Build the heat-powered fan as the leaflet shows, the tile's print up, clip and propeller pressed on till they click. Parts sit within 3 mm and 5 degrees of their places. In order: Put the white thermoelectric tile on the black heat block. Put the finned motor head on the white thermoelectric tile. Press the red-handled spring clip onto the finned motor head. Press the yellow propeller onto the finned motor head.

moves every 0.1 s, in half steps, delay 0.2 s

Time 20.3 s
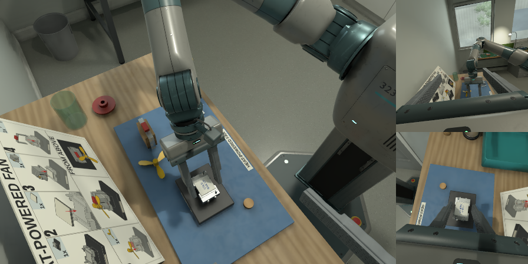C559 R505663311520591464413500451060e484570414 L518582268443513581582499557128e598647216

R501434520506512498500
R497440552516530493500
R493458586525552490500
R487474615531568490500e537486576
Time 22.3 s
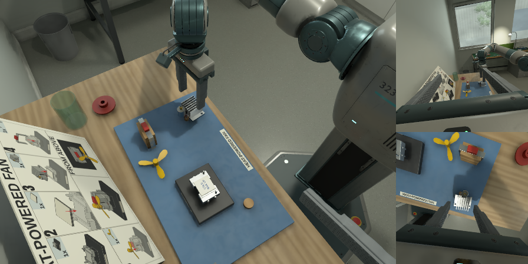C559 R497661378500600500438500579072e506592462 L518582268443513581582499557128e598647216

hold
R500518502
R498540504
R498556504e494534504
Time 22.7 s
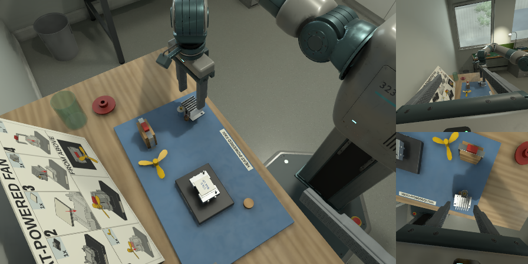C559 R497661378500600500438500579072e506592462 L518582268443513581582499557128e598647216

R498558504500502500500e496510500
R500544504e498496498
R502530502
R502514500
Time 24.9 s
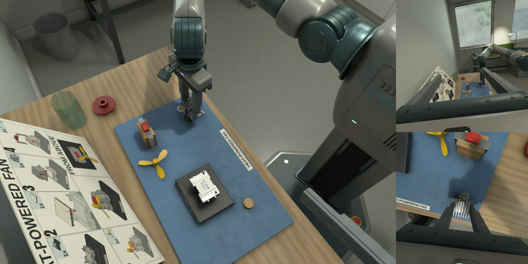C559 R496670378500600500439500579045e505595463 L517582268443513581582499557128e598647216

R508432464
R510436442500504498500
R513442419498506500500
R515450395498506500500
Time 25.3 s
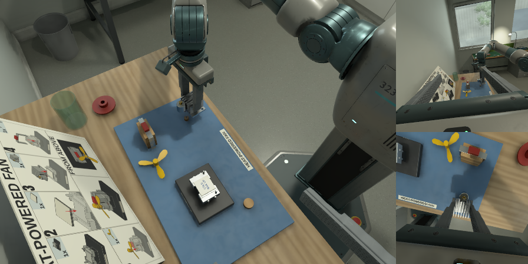C559 R496659372500600501440500580045e504579456 L518582269443513581582499557128e598647216

R518458377498508500500
R520466365498508500500
R523474359498508500500
R523480355496508500500e480430334
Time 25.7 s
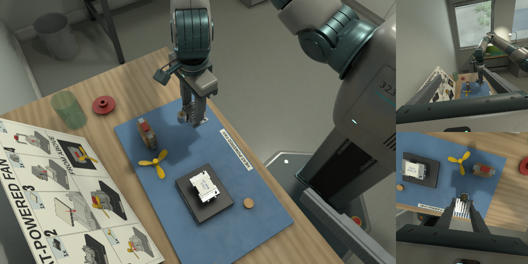C559 R498653355500600501443499582045e500556434 L518582268443513581582499557128e598647216

R523484355496508500500e469468348
R521488357496510500500e457508361
R521492361498510500500e448536373
R518496377498508498500e453544389
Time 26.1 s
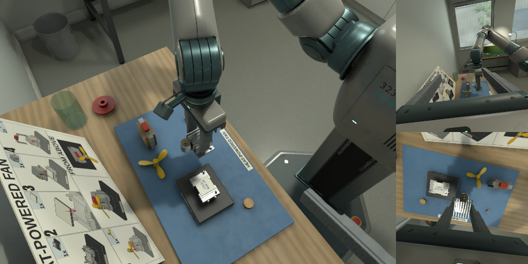C559 R502651328500600501448499585045e496548407 L518582268443513581582499557128e598647216

R514502407498506500500e469534412
R510508440
R506510470498504500500
R503508488498502500500
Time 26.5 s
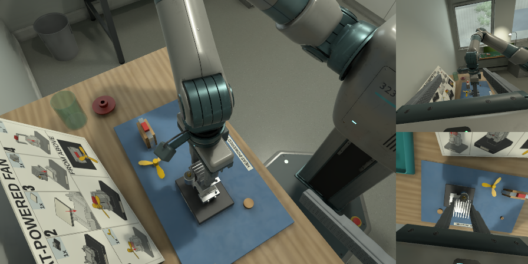C559 R504652313500600501450500587045e490553391 L518582268443513581582499557128e598647216

hold
R500502500
hold
hold
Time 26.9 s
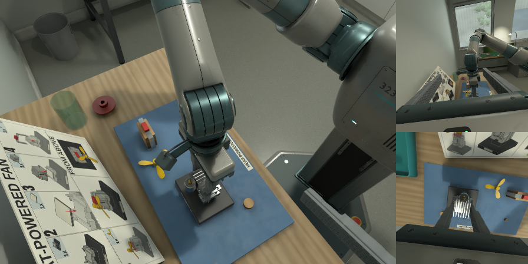C559 R504653312501600500451500587045e489554390 L518582268443513581582499557128e598647216

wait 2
R502500500
R500502500500502502500
R500506500
R502508500
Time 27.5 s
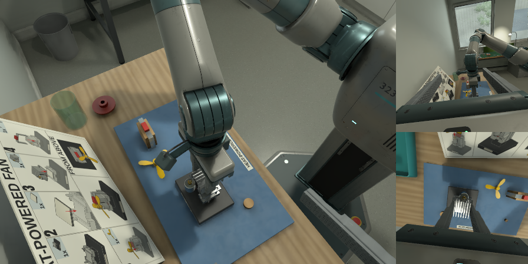C559 R504654312500600500452500587045e489554390 L518582268443513581582499557128e598647216

R502510502
R502510502
R502510502
R502510500
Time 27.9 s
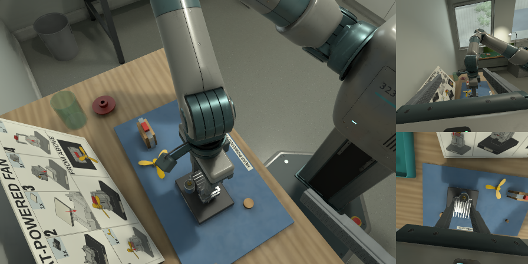C559 R504655312500600500452500588045e489554389 L518582268443513581582499557128e598647216

R502512500
R502510500
R502506500
R502502500
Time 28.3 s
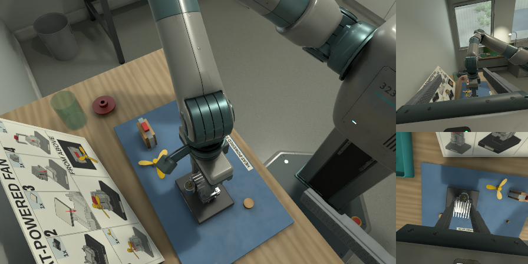C559 R504657312500600500452500588045e489555388 L518582268443513581582499557128e598647216

hold
hold
R502500500500500500527
hold
hold
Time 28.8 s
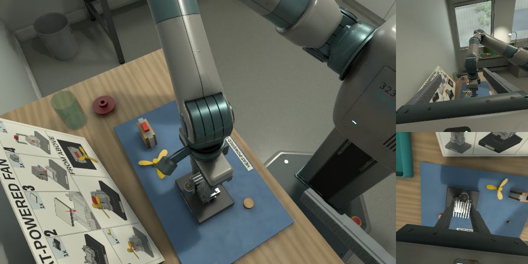C559 R504658312500600500452500588063e489555388 L518582268443513581582499557128e598647216

hold
R502492502
R502478502
R502456500
R502432500e513480515
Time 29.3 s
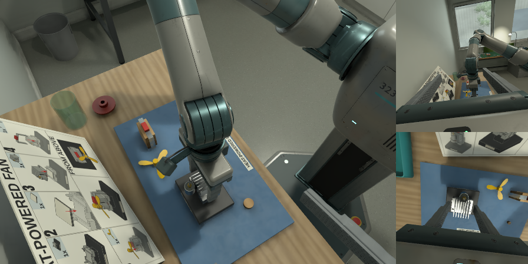C559 R504658312500600500452500588072e489555388 L518582268443513581582499557128e598647216

R498420506500500502500e514478525
R487426519498500506500
R468442538495498510500
R442462563493498516500
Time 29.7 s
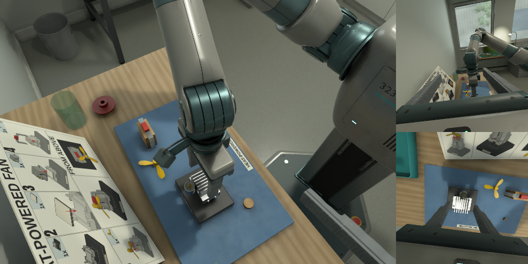C559 R503646313499600499452500588072e491551393 L518582268443513581582499557128e598647216

R423478579489500519478e501526614
R412488591489500521500e500544628
R408496596489500521500
R408502596489500521500
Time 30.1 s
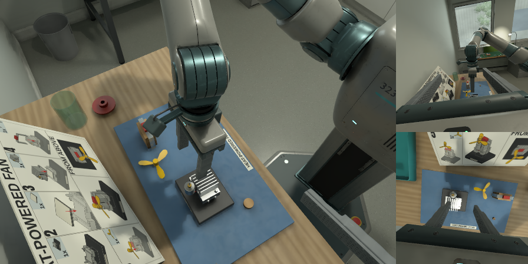C559 R493641322491599495451500587054e493554411 L518582268443513581582499557128e598647216

R408508594489500521500
R410516595489498521500
R414526591491498521500e511604613
R421542583491500521500
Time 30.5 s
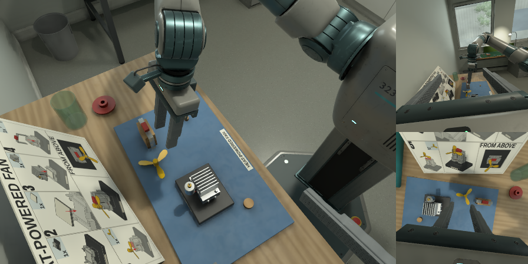C559 R477642338480597487451501587050e494566434 L518582268443513581582499557128e598647216

R436550564493500518500
R459550542495500514500
R481538521
R496522508
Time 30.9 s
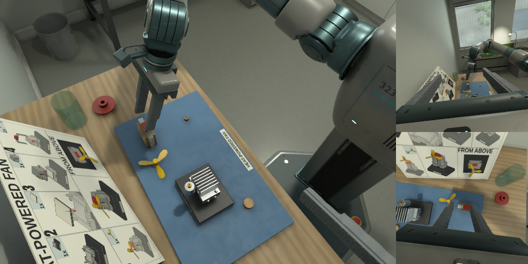C559 R465649351470594481450501587050e496583449 L518582269443513581582499557128e598647216

hold
hold
hold
hold
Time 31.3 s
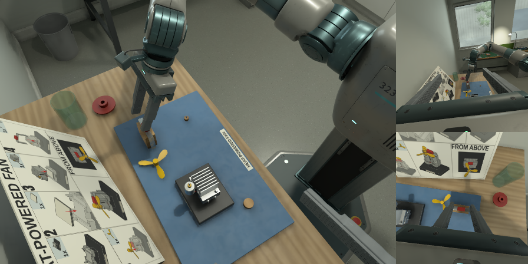C559 R463653353467593481450500587050e497586450 L518582268443513581582499557128e598647216

R502512500
R502528498
R502540498
R502540500
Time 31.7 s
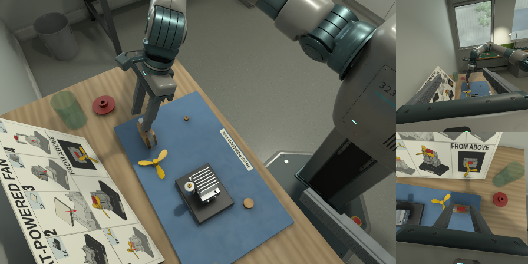C559 R463656353467593481450500587050e496586450 L518582268443513581582499557128e598647216

R504532500
R504522500
hold
R502502500500500500500
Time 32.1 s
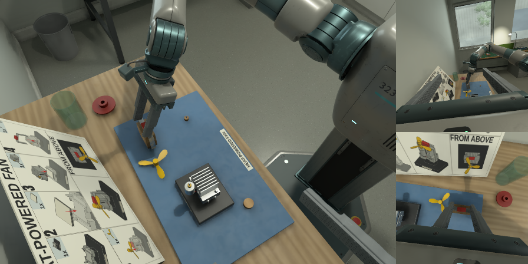C559 R463661353467593481450500587050e496588449 L518582268443513581582499557128e598647216

hold
R502498500500500500460
R502498500500500500460
R502498500500500500460
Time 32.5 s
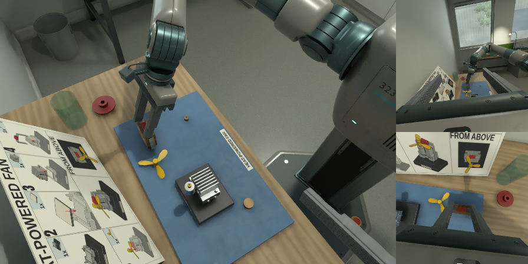C559 R463662353468593481450500587032e495588449 L518582268443513581582499557128e598647216

R504498500500500500490
R504496500500500500490
R504496500500500500490
hold
R502498500
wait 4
R502482500
R502460500
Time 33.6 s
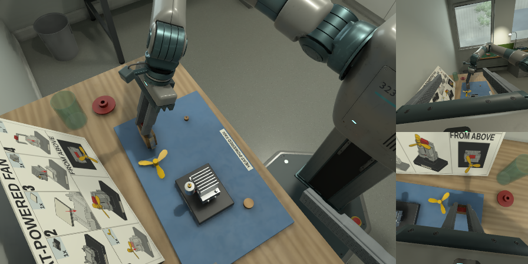C559 R463662353468593481450500587027e495588449 L518582268443513581582499557128e598647216

R502424500
R506396498e508466497
R510386493e507454488
R521392483e503444476
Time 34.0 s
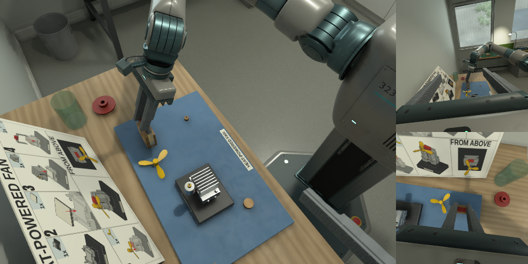C559 R463652353468593481450500587027e497585450 L518582268443513581582499557128e598647216

R543412459
R566430432
R586450411
R596466402
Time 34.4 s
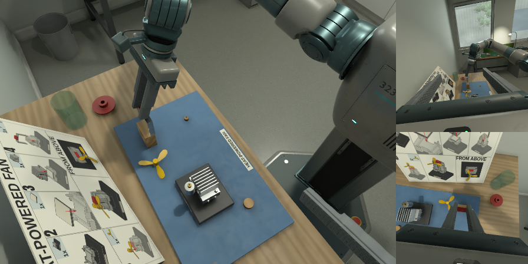C559 R468636347467593481450500587027e497573444 L518582269443513581582499557128e598647216

R601478398e497400384
R603486398500498498500e500408376
R603492396e502416368
R601496398e508422364
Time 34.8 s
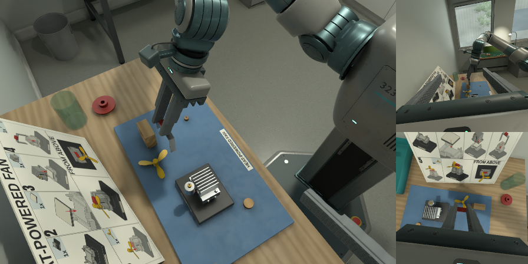C559 R484632331467593482450499587027e497555426 L518582268443513581582499557128e598647216

R594502406e512436371
R581510419e499466384
R558532443e479504413
R532554470e468528440
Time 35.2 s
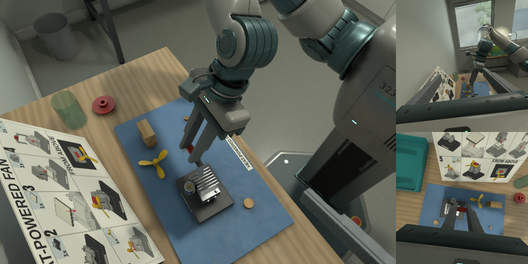C559 R499632315467593482450499587027e499543404 L518582268443513581582499557128e597647216

R513562489
R504556498
R504540500
R504524500
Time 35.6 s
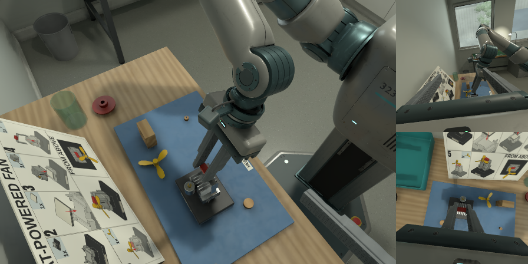C559 R503642311468593482450500587027e495547396 L518582268443513581582499557128e598647216

R504512500
hold
hold
hold
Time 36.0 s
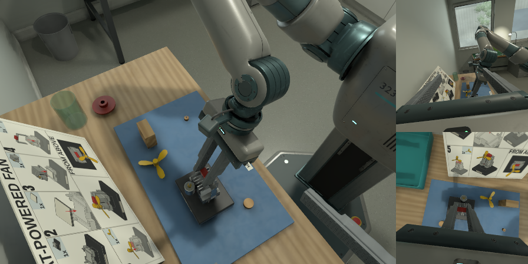C559 R503645310468593482450500586027e494548394 L518582268443513581582499557128e598647216

R502498502
R500500502
R498504504498500502500
R500508504
R502510504
R502510502
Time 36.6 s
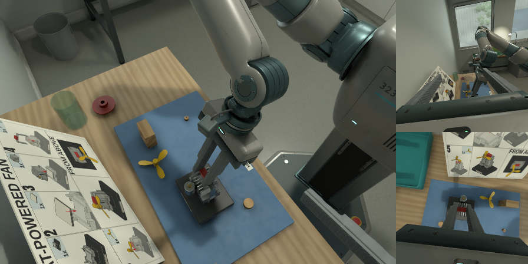C559 R502646311468593481450500586027e493549395 L518582268443513581582499557128e598647216

R502510500
R502512500
R504512500
R504512500
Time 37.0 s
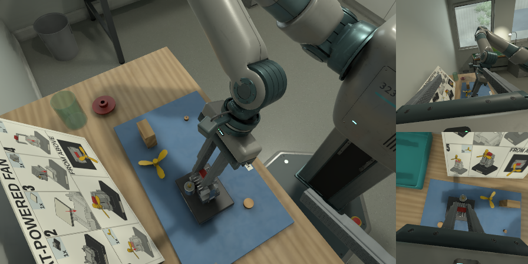C559 R502648311468593481450500586027e493549394 L518582268443513581582499557128e598647216

R502510500
R502510500
R502510502
R502512502
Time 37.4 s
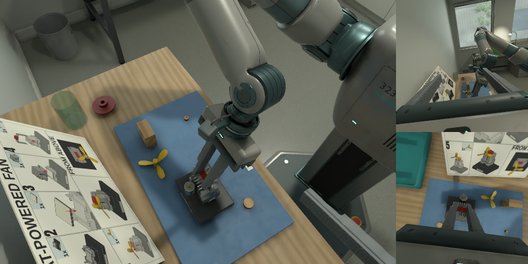C559 R502650311468593481450500586027e492550393 L518582268443513581582499557128e598647216

R502514502
R500498500500500500500
R500498502500500498500
hold
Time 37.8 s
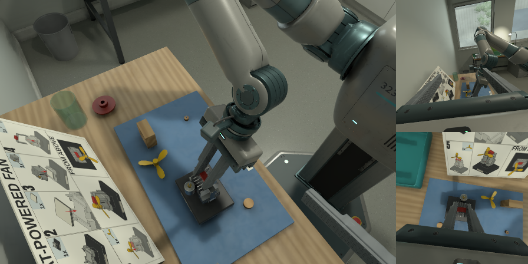C559 R503650311466592481449499586027e492550392 L518582268443513581582499557128e598647216

hold
hold
hold
hold
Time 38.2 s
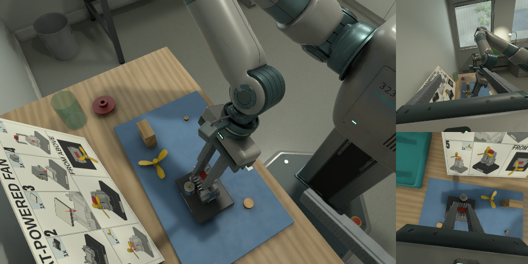C559 R502650311467593481450500586027e492550393 L518582268443513581582499557128e597647216

R502496500
R502492500e490514503
R504492502500502498500e486522505
R504496502e482526503
R504504502e484522499
R504508500
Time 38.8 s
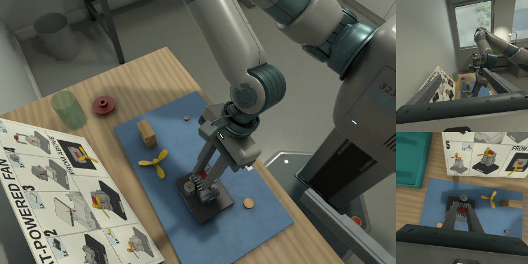C559 R503649311468593481450500587027e490552394 L518582268443513581582499557128e598647216

R504510500
R504512500
hold
hold
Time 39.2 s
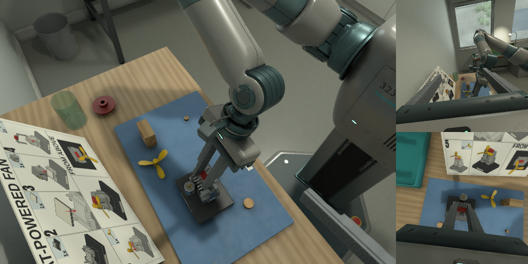C559 R503651311468593481450500587027e489554393 L518582268443513581582499557128e598647216

hold
R502502500
R502506500
R502510500
R502514500
